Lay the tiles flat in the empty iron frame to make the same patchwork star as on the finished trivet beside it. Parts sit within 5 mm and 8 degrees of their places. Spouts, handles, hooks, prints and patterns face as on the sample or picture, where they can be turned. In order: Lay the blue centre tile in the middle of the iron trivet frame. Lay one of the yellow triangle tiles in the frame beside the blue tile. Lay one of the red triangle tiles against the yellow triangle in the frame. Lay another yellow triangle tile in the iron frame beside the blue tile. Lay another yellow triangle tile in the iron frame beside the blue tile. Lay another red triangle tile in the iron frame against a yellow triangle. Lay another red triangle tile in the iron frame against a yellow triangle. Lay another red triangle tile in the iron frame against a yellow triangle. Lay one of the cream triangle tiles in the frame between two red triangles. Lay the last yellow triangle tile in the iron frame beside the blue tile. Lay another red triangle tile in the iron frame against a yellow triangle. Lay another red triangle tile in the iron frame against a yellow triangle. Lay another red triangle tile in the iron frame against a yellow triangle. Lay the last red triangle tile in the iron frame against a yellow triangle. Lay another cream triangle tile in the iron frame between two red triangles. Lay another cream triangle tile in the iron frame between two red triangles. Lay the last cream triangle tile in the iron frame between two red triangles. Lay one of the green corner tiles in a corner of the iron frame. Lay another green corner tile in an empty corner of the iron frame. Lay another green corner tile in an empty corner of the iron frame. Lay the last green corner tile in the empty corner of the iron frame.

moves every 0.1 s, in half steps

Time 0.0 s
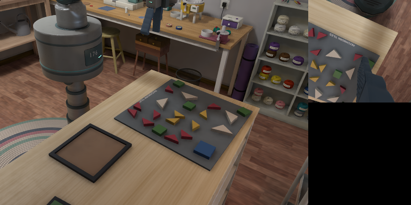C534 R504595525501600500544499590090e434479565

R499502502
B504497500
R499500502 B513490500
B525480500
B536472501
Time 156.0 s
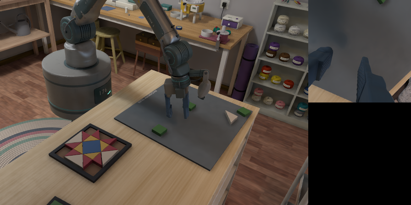C534 R539651451522597496596478483047e464533506

R624502540500486500500
R624502540500486500500
R623502542500486497500
R623506542500486497500
R624512540500486497500
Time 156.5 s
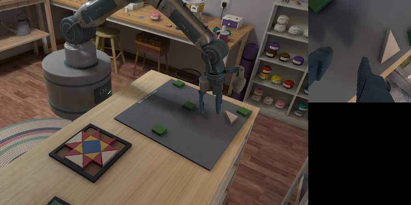C534 R569651461522598499597478494047e482547508

R621516538501486498500
R604516533501486498500
R582512527500488497500
R552508517500492497500
R524504508
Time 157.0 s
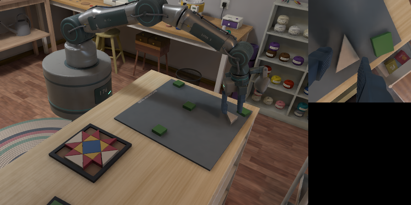C534 R595655470521598501598479505047e497569510

R506502502
hold
hold
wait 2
R497500498
R495500496
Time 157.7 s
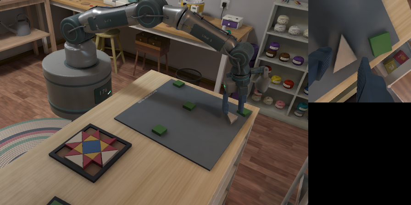C534 R595655470522598502597478505047e497570510

hold
hold
hold
R499512502
R502524501
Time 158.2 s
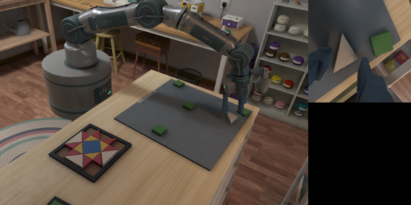C534 R595656469522598502597478505047e497570510

R502532501
R502528501
R499518502
R497512500
hold
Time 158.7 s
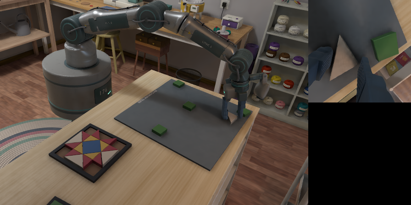C534 R596661469522598502597478505047e499574510

hold
hold
R496500502500500500490
hold
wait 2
R496498499
